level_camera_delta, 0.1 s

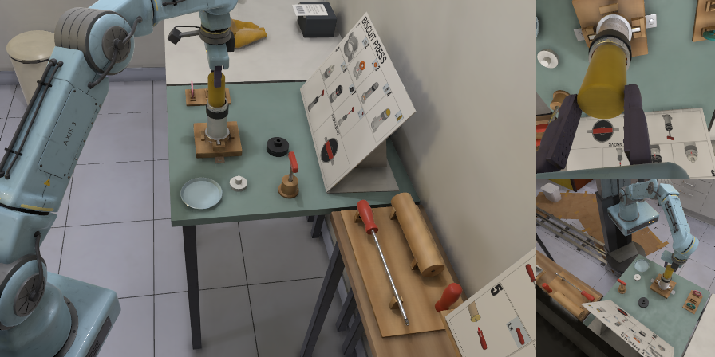R -72 675 960, 0 100 0, -21 0 98, 40. Base. Camera 1690, 6 74 67, 100 -8 0

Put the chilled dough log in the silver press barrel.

R500504500500500500497 B500500500
